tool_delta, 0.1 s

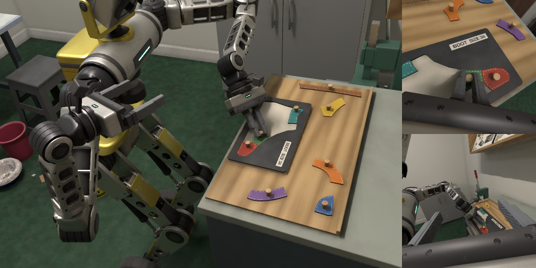R -184 473 674, 71 7 70, 70 -10 -71, 110. L 76 769 848, 32 74 -59, -88 0 -48, 13. Base. Camera 809, -8 66 74, 99 12 0

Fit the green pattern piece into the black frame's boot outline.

R500500500 L500500501500500500515 B500500500
